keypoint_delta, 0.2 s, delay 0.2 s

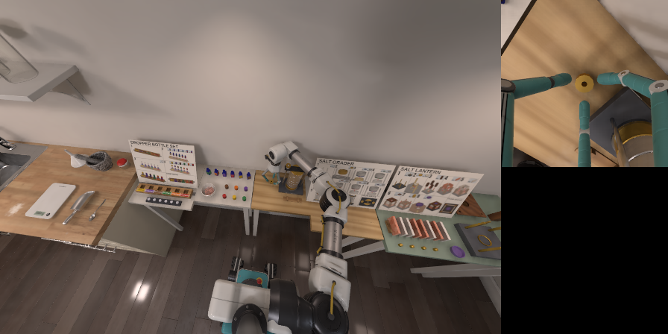R 141 981 566, 0 100 0, 100 0 7, 40, tips 0 -27 199, 23 13 199, -23 13 199. Base. Camera 1873, 0 82 57, 100 0 0

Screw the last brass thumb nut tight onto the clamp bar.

R500518500516500502484500499t500509500i492495500m507496500 B500500500
